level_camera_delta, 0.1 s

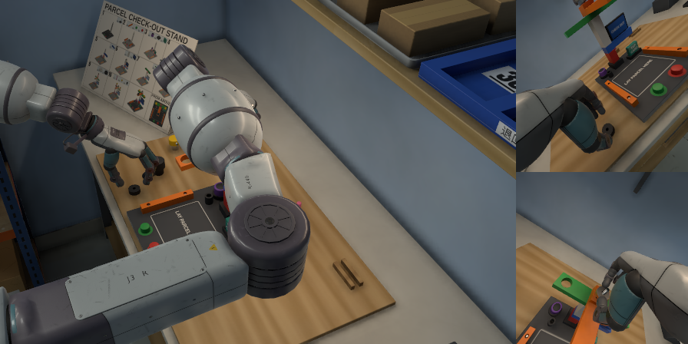R -33 787 1036, 2 100 3, 89 -4 45, 11, tips 25 37 133, 27 81 135, 9 56 79. L -301 992 1121, 5 100 1, -98 5 -20, 47, tips 21 -24 153, 30 -92 155, 6 -92 155. Base. Camera 1057, 2 65 76, 100 -3 0

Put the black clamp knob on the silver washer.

R500504500500500500489t501513495i502487494m500500500 L500500500500500500499t501500500i500501500 B500500500
